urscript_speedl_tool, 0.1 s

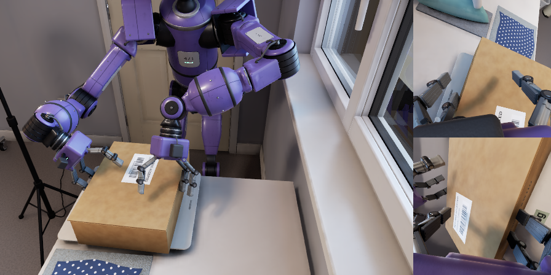R -300 692 743, 72 68 -8, -68 73 9, 128. L -120 677 651, -11 82 -56, -87 -36 -35, 128. Camera 1585, 0 59 81, 100 -1 0

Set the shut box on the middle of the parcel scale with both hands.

speedl(in_tool([-0.006, 0.049, -0.073, 0.00, 0.00, 0.00]), a=5) # right
rq_move(0) # right
speedl(in_tool([0.051, -0.051, -0.024, 0.00, 0.00, 0.00]), a=5) # left
rq_move(0) # left
